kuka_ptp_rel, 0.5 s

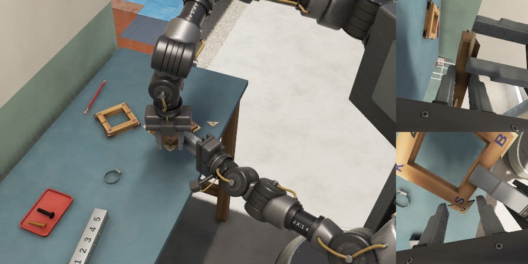R joints 106 32 -122 91 -67 14 82, 568 -295 135, 0 0 -100, -92 40 0, 42. L joints 42 -11 -75 65 2 1 -52, 524 -317 124, 36 -93 0, 0 0 100, 19. Torso joints 758. Camera 814 457 1014, -27 -63 -73, -92 39 1

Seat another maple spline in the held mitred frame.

R: PTP_REL {A1 -0.57, A2 -1.18, A3 0.26, A4 -1.03, A5 0.09, A6 0.10, A7 0.29}
R: GRIP(44.5)
L: GRIP(0.1)
